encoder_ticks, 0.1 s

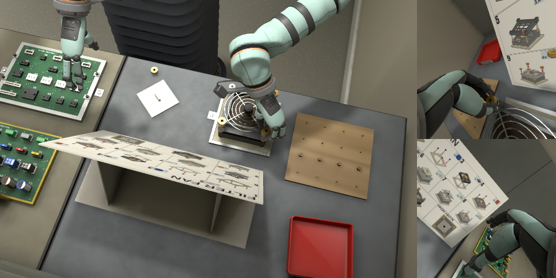R joints 121 25 -119 104 -126 59 -81, 462 14 244, 0 0 -100, 100 0 0, 81, tips 13 -10 103, 18 89 104, 3 90 105. L joints 29 66 -46 106 61 -102 133, 444 406 99, 1 -1 -100, -56 -83 1, 14, tips 14 -25 105, 21 -51 105, 5 -52 105. Torso joints 376. Base. Camera 843 374 933, -38 -10 -92, -25 97 0
3427,2335,697,3234,611,2722,1129,81,13,-10,103,18,89,104,3,90,105,2381,2800,1525,3250,2745,888,3566,14,14,-25,105,21,-51,105,5,-52,105,376,0,0,2048

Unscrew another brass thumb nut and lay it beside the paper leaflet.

3429,2333,698,3236,611,2725,1132,81,13,-10,103,18,89,104,3,90,105,2369,2815,1527,3265,2719,933,3505,15,13,-25,105,21,-53,105,5,-54,105,376,0,0,2048
